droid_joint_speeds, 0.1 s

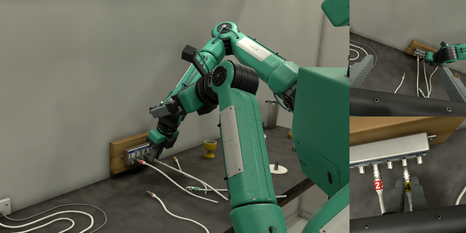R joints -46 122 19 121 66 -59 -68, 514 -449 69, 27 -31 -91, -76 -65 0, 11. L joints 62 26 -36 127 -115 74 40, 516 -10 379, 44 -81 -39, -76 -57 31, 110. Torso joints 585. Camera 659 935 605, -15 -95 -26, -99 14 4

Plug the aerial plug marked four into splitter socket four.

[-0.01, -0.01, -0.02, -0.08, 0.02, 0.04, -0.08, 1.00, 0.00, 0.00, 0.00, -0.01, 0.00, 0.00, -0.01, 0.00, 0.000]
